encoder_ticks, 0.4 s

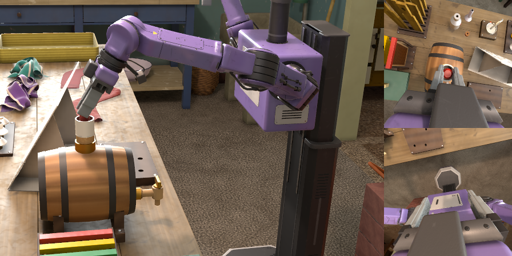R joints 161 20 79 81 96 147 -170, 291 -42 500, 0 0 -100, 0 -100 0, 94. L joints 127 44 61 57 -46 -87 34, 687 406 320, 50 -1 -87, -1 -100 1, 23. Torso joints 658. Camera 777 1874 874, -22 -90 -38, -97 22 4
3875,2272,2943,2975,3143,3715,109,94,3496,2550,2737,2700,1523,1063,2434,23,658

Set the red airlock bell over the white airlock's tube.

3875,2272,2943,2975,3143,3716,109,94,3495,2554,2735,2705,1521,1068,2434,19,658
